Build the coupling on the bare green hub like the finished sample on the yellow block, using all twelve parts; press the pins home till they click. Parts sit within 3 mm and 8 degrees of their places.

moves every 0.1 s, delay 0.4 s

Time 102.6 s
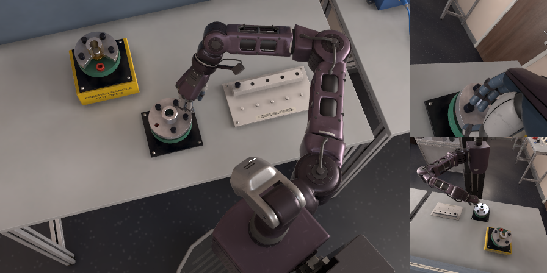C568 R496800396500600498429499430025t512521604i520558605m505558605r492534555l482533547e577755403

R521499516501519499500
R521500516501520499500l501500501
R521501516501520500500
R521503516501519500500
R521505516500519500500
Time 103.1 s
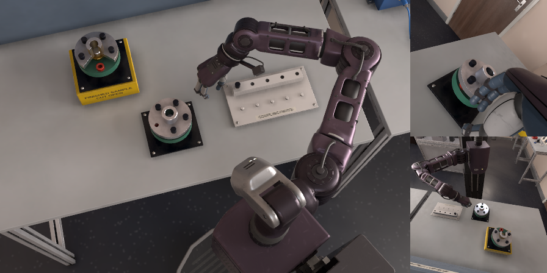C568 R507800405500600498409499458025t512521604i520558605m505558605r492533555l482533549e591754397

R519510514500519499500
R516515513501520499500
R512520510501520499500
R509523507501519500500
R505523503501515500500
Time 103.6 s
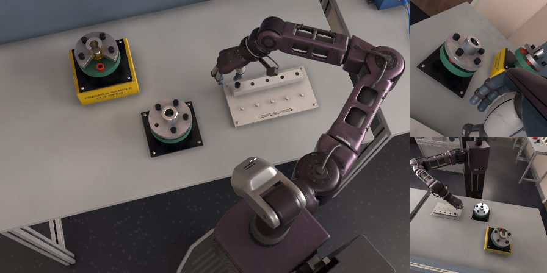C568 R518802414499600499400499492025t512521604i520558605m505558605r492533556l482533550e602754391

R503520500501511500500
R500512500500506500500
R499504499500502500500
R499500499
hold
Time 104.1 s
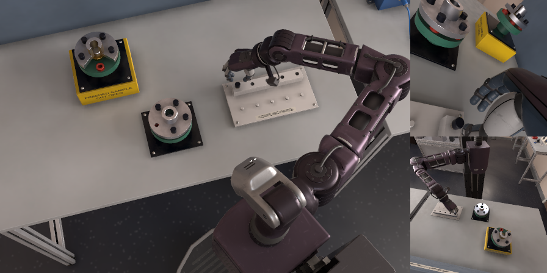C568 R524813418500600500403500523025t512521604i520558605m505558605r492533556l482533550e606756388

R500501499
R499507500
R499513500t500505500i500495500m500495500
R499515499
R499513499t500505500i500495500m500495500
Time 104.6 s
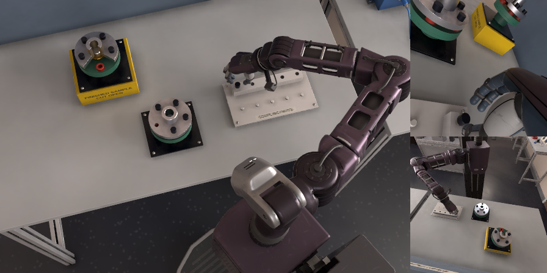C568 R524815418500600500404500527025t512521604i520558605m505558605r492533556l482533550e606756388

R499508499t500504500i500494500m500495500
Rt500504500i500495500m500495500
Rt500504500i500496500
Rt501503499i499499499m500499499
R500498499t501508497i499497498m500498498r500500498l500500499
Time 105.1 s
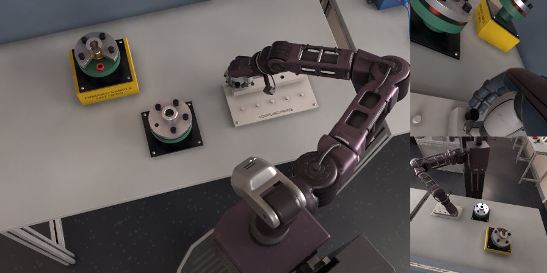C568 R524821418500600500404500527015t512526604i520553605m505553605r492533556l482533550e605757389

R499495499t501512496i499495498m500496497l500500498
R499486499r500500497
R499475499m500495498l500500498
R500461499i499494498r500500498l500500498
R498451499500501500500m500494498r500500498
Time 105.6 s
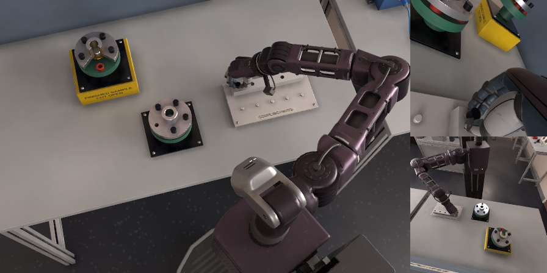C568 R524821418500600500404500527010t513528604i520550605m505550605r492533555l482533549e605758389

R493447495r500500498l501501498
R485448491
R473460483m500495498r500500498l500501498
R461474476500501500500
R454486471
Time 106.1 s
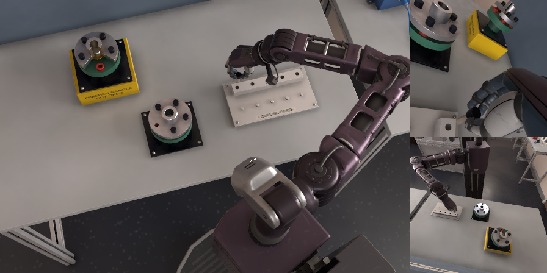C568 R523803418500600500404500528009t512529604i521550605m505550605r492533551l482533546e607755387

R451495469500501500500r500501498l500501499
R451499469
R452500470500501500500
R452500469
R452500469r500501499
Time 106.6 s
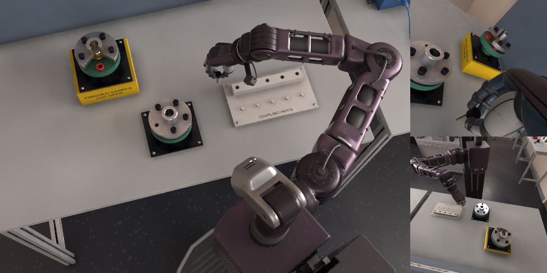C568 R504788406500600500404500529009t512529604i521550605m505550605r492533549l482535544e593752397

R451500469500501500500e445477508
R454502470
R465511476
R477524484r499501500
R489527493500501501500
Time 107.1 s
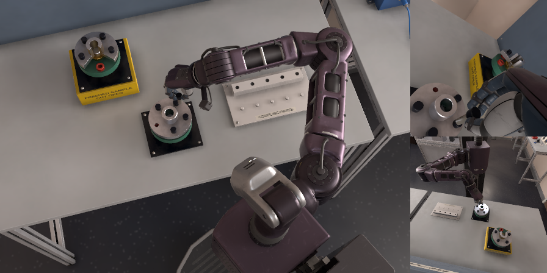C568 R479789391501600500405501530009t512529604i521550605m505550605r492535547l482535543e565749405

R496523497
R500513498
R500505498
R500500498
hold
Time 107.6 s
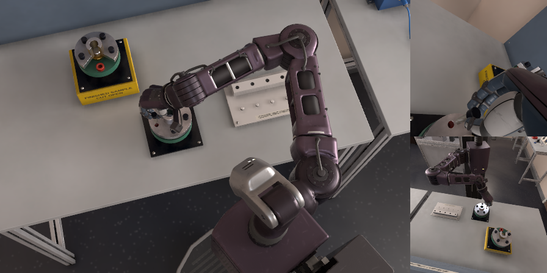C568 R468797384500600500405500531009t512529604i521550605m505550605r491536547l482535543e552751405

hold
R501501499501500501500
R501504499
R501506499501500501500
R500508499
R500511499
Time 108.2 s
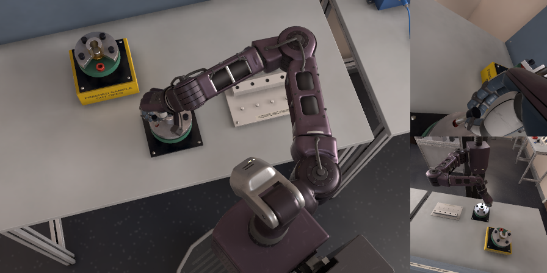C568 R468800384499600500405499531009t512529604i521550605m505550605r491536547l482535543e552753405

R499515498
R499517498
R500516499
R500510499
hold
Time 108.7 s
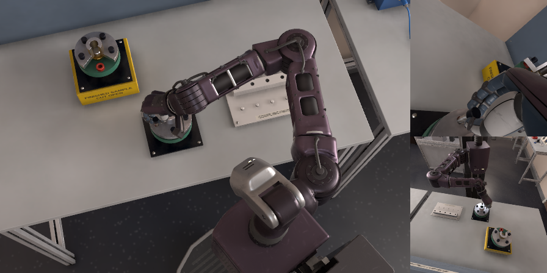C568 R469804384499600501405498531009t512529604i521550605m505550605r491536547l482535543e553756405

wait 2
Rt501505498i499497499m500497499
R500498499t499500500i500499500m500499500
Rt500498500i500502500m500502500e500496500
Rt500496500i500505500m500504500
R500498498t500494500i500508500m500508500r500500501l500500501
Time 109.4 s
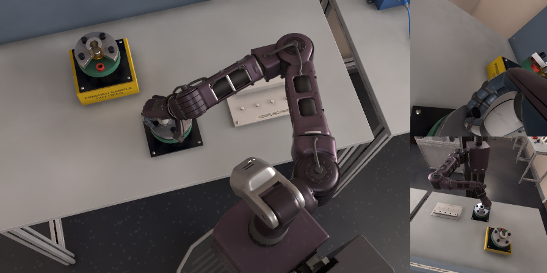C568 R468810384499600501405498531009t512529604i521550605m505550605r491536547l482535543e552760405

R500496498t500494500r500499504l501498503
R500489499t500496500i499504500m500504500r500499503l500499503
R500483499r500499505l501498504
R500481499r500499504l500499503
R500484499r500499504
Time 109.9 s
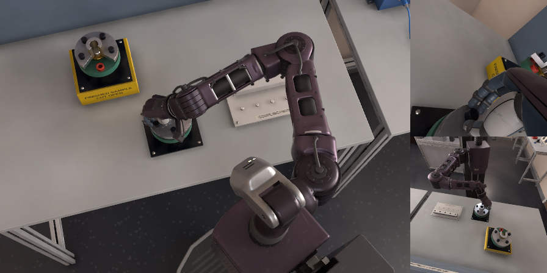C568 R469809384499600501405498531018t512524604i521554605m505554605r491536547l482535543e552759405

R499491499r500500502l500500501
Rr500500502l500500501
Rr500500501
R500499498l500500501
Rt501500500
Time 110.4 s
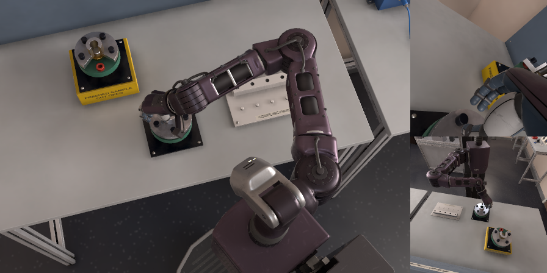C568 R469802384498600501405498531025t512520604i520558605m505558605r491534554l482533548e553755405

Rt513506500i501509501m500504501r500500501
R500500499t533520494i502528498m500520503r500500514l501499505
Rt542537481i502549487m500548497r497523541l497507526
Rt531548468i501547480m499558485r494566539l489536537
Rt504551462i501534479m498547479r494583514l482564520
Rt489536472i500515487m498521487r497563489l485559500
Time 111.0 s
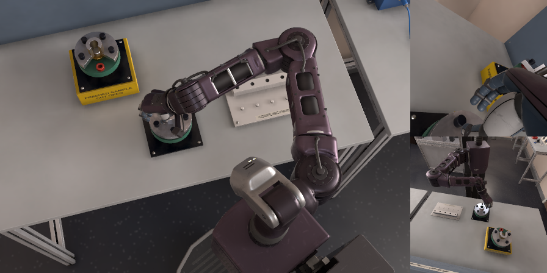C568 R469801383498600501405498531027t519523605i520563606m505561606r491534556l482533550e553754405

Rt490516488i500504497m499508493r500527485l493531490
Rt495501501i497493507m500497503r500508493l499507495
Rt498488509i492468521m499467515r500485510l500497502
Rt491476512i493442522m500427504r503445512l506472509
Rt481465508i496433512m501421474r505421486l514443495
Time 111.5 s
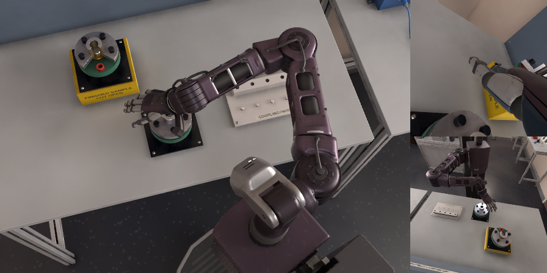C568 R469801383499600501405498531025t554583564i522617585m504624591r485610592l466589583e553754405

Rt474463497i499455502m502447458r505437458l515444471
Rt479475495i500478497l505466465
Rt488485496i500493498m501497487l504491478
Rt494494497i500496499l503500492
R499501499t497498498r500500498l501500496
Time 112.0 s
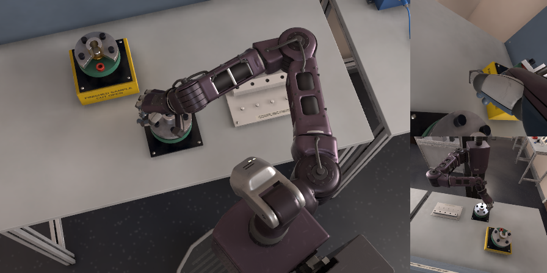C568 R469801383498600501405498531000t540566574i514565608m504555596r489563598l476567587e553754405

R499507500500498499500t498499499m500500499l501500497
R498513500499497499500t499499499i500499500
R499515500499498499500
R499513500
R498513499
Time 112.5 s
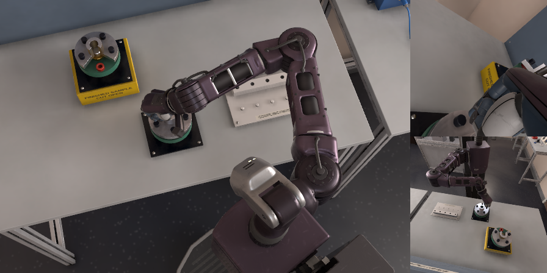C568 R469801384498600501405498531000t519538568i514541605m505537563r491534556l481533551e553754405

R497513499
R499513499
hold
hold
R501499499i499505502e501494501
